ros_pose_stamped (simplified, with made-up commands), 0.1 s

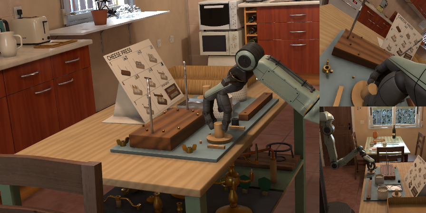R 517 -74 66, 0 -2 -100, 87 -49 1, 26, tips 20 33 149, 31 78 150, 8 77 150, -13 51 67. Base. Camera 87 1520 574, 36 -90 -25, -93 -35 -8
pose: {position: {x: 0.5171, y: -0.0735, z: 0.0663}, orientation: {x: 0.863, y: 0.504, z: -0.003, w: 0.008}}
gripper: {position: 0.0255}
thumb: {thumb_x: 0.0200, thumb_y: 0.0330, thumb_z: 0.1490}
index: {index_x: 0.0307, index_y: 0.0779, index_z: 0.1500}
middle: {middle_x: 0.0081, middle_y: 0.0772, middle_z: 0.1500}
ring: {ring_x: -0.0133, ring_y: 0.0513, ring_z: 0.0675}
base: {forward: 0.0000, left: 0.0000, turn_left: 0.000}

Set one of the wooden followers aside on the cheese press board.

pose: {position: {x: 0.5172, y: -0.0735, z: 0.0651}, orientation: {x: 0.863, y: 0.504, z: -0.003, w: 0.008}}
gripper: {position: 0.0259}
thumb: {thumb_x: 0.0201, thumb_y: 0.0334, thumb_z: 0.1488}
index: {index_x: 0.0305, index_y: 0.0784, index_z: 0.1497}
middle: {middle_x: 0.0081, middle_y: 0.0775, middle_z: 0.1498}
ring: {ring_x: -0.0133, ring_y: 0.0510, ring_z: 0.0673}
